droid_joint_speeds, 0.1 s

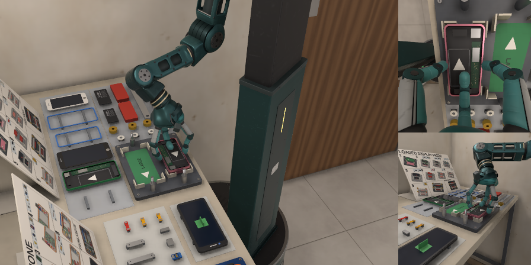R joints -79 5 83 41 -109 55, 47 304 33, -15 9 -99, 88 46 -9, 51, tips 0 -45 153, 39 23 153, 9 -5 134. Torso joints 825. Base. Camera -661 1200 1030, 43 -64 -63, -82 -58 3

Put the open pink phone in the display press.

[-0.02, 0.03, -0.16, -0.02, 0.10, -0.07, 0.75, 0.000, 0.000, 0.000, 0.000, 0.000, 0.000, 0.000, 0.000, 0.000, 0.000, 0.000, 0.000, 0.00]
